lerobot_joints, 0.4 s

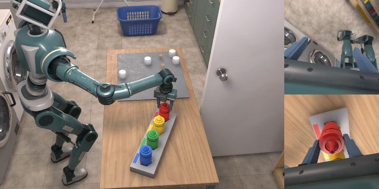R joints 76 74 -69 64 -97 95 -47, 446 -599 928, 1 -1 -100, 60 -80 1, 56. L joints 132 87 -99 126 -68 115 -137, 286 366 1077, 1 0 -100, 0 -100 0, 110. Torso joints 354. Base. Camera -250 -1434 2017, 40 61 -68, 83 -55 0
{"right_j1.pos": 76.3, "right_j2.pos": 73.7, "right_j3.pos": -69.1, "right_j4.pos": 63.9, "right_j5.pos": -97.3, "right_j6.pos": 94.5, "right_j7.pos": -47.4, "right_grip.pos": 51, "left_j1.pos": 132.2, "left_j2.pos": 87.3, "left_j3.pos": -98.8, "left_j4.pos": 125.8, "left_j5.pos": -67.7, "left_j6.pos": 114.9, "left_j7.pos": -136.5, "left_grip.pos": 100, "t1.pos": 353.9, "forward.pos": 0.0, "left.pos": 0.0, "turn_left.pos": 0.0}

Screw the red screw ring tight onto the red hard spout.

{"right_j1.pos": 74.9, "right_j2.pos": 73.5, "right_j3.pos": -67.1, "right_j4.pos": 63.8, "right_j5.pos": -97.7, "right_j6.pos": 94.9, "right_j7.pos": 1.1, "right_grip.pos": 42, "left_j1.pos": 132.2, "left_j2.pos": 87.3, "left_j3.pos": -98.8, "left_j4.pos": 125.8, "left_j5.pos": -67.7, "left_j6.pos": 114.9, "left_j7.pos": -136.6, "left_grip.pos": 100, "t1.pos": 353.9, "forward.pos": 0.0, "left.pos": 0.0, "turn_left.pos": 0.0}
